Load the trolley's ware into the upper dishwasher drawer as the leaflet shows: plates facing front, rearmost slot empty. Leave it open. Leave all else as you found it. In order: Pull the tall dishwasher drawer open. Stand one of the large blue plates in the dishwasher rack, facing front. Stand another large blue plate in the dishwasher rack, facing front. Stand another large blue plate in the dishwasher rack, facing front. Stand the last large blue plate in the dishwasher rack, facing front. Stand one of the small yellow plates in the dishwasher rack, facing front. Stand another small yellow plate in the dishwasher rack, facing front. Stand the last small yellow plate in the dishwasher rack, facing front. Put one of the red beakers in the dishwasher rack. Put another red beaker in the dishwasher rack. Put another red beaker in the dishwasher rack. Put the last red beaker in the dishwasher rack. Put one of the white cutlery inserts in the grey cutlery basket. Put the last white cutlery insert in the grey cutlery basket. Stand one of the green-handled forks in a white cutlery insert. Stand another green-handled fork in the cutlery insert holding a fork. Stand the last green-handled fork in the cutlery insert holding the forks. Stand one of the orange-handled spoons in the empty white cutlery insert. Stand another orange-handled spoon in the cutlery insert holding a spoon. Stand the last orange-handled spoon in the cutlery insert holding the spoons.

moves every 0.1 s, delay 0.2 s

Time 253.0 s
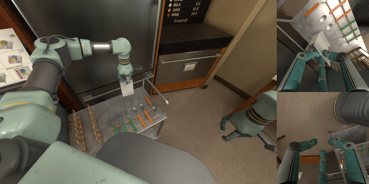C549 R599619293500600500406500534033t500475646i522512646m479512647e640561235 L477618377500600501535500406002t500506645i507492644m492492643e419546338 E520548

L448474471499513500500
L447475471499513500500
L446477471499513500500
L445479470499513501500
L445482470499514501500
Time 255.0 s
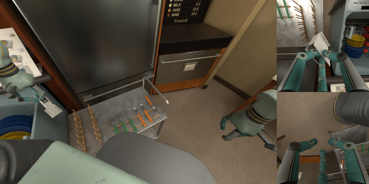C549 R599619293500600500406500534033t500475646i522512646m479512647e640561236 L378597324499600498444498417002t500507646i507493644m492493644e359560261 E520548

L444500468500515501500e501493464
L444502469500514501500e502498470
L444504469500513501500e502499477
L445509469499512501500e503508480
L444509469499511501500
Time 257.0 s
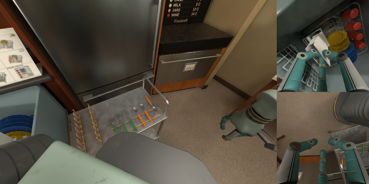C548 R599619294500600500406500534033t500475646i522512646m479512647e640561236 L315634290497600498412497453002t500507646i507493644m492493644e365587242 E520548

Lt500488493m506509494
hold
hold
L501498499
L502497498
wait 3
L502512497502500499500
L503525496505500498500
L504534494506500498500i494511494m506509495e513527497
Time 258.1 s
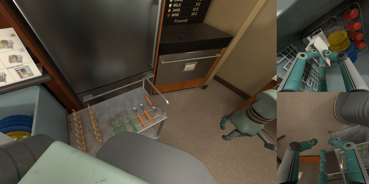C548 R599619294500600500406500534033t500475646i522512646m479512647e640561236 L315633290497600498412497453002t500507646i507493644m492493643e365587242 E520548

L504533495506500499500e514527498
L505530495506500500500e514526497
L506529496505500501500t500488494i491508494m508507495e514524495
L505526496505500502500e514522495
L505524497504500502500
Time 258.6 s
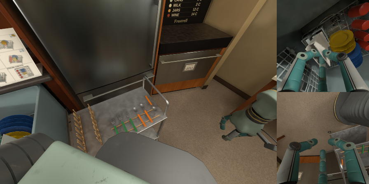C548 R599619294500600500406500534033t500475646i522512646m479512647e640561236 L317647289499600506412502453002t500507646i507493644m492493643e370597240 E520548

L504519497504500502500
L503513498
L502507497
L502503496499500500500
L500505499496500498500
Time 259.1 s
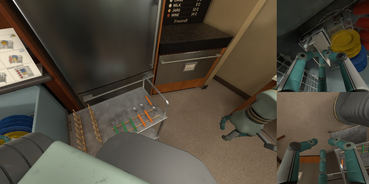C548 R599619294500600500406500534033t500475646i522512646m479512647e640561236 L318658288497599512412503453002t500506646i507492644m492492644e376605238 E520548

L498507504494500497500
L496514508493500496500
L496522508494500497500
L498532506496500498500
L500539502498500499500
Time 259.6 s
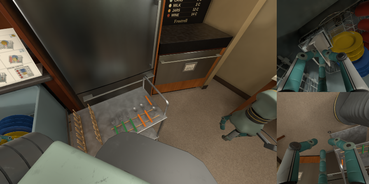C548 R599619294500600500406500534033t500475646i522512646m479512647e640561236 L318662289500600506412503453002t500506646i507492644m492492644e374603243 E520548

L501542500
L500540499
L500532499
L500522499
L500514499
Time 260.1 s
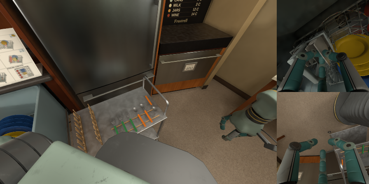C548 R599619293500600500406500534033t500475646i522512646m479512647e640561236 L318679290502600502412503453002t500506646i507492644m492492644e375605253 E520548

L501510500
hold
L501502499
hold
hold
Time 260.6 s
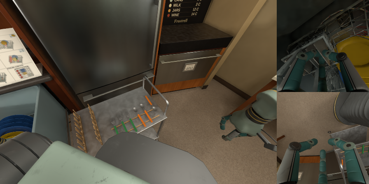C549 R599619293500600500406500534033t500475646i522512646m479512647e640561236 L317687290502600502412503453002t500506646i506492644m492492644e375606258 E520548

Lt500489494
Lt500494496i495506496m504506497
Lt500502499i502503500m499503500
Lt500508501i506500503m495500503
Lt500509501i507500503m494500503
Li508499503m493499503
L500498498i508499503m493500503
L500487498i509499503m492499503
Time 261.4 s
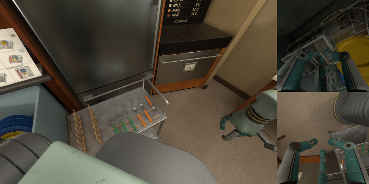C548 R599619293500600500406500534033t500475646i522512646m479512647e640561236 L317686290502600503412503453008t500513646i508493645m491493645e375606258 E520548

L500472498t500505500i512497502m489498502
L501455499t500506500i511497500m491497500
L501445498i503498499m497497499e496495477
L502439497i499499499m501498499
L502436496500500499500
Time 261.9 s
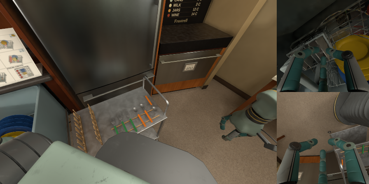C549 R599619293500600500406500534033t500475646i522512646m479512647e640561236 L318679290502600502412503453026t500519646i520491647m481491648e375605252 E520548

L503433497i498500500
L504433498
L510435500500501499500e486472484
L517438504500503498500e486469484
L529444510500505497500e487467484
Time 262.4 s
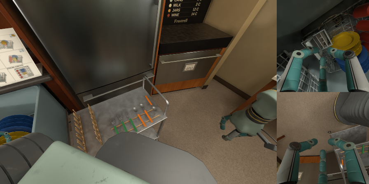C548 R599619294500600500406500534033t500475646i522512646m479512647e640561236 L318651289502600502412503453027t500521646i519489647m481489647e371598243 E520548

L539453516500506497500e488467486
L549465521500507496500e491472490
L554475525500509495500e492477497
L557483527500509494500e493482502
L558487527500510494500e493484508
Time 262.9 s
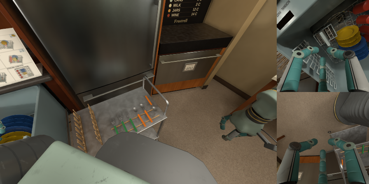C548 R599619294500600500406500534033t500475646i522512646m479512647e640561236 L331627295504600502409505459027t500521646i519490647m481489647e365585236 E520548

L559489527501509495500e494487512
L559488528501510495500e494488517
L558488528501509495500e494489522
L558488528500509495500e494489527
L558488528500509495500
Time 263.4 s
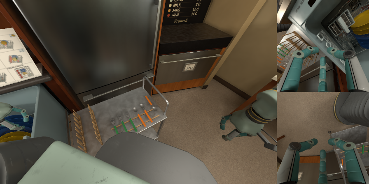C548 R599619294500600500406500534033t500475646i522512646m479512647e640561236 L357621307512599501404511473027t500521646i519490647m481489647e363577239 E520548

L558488527500510495500
L558487527501510495500e496486537
L558488527501510495500e498488540
L558487527501509495500e500486544
L558487527500509495500e502481548
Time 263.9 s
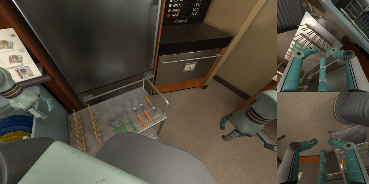C549 R599619293500600500406500534033t500475646i522512646m479512647e640561236 L384617319518598498402518488027t500521646i519490647m481489647e360571252 E520548

L558487527500509495500e505478551
L558488528500510495500
L558488528501509495500
L558487527501509495500
L557487527501509495500
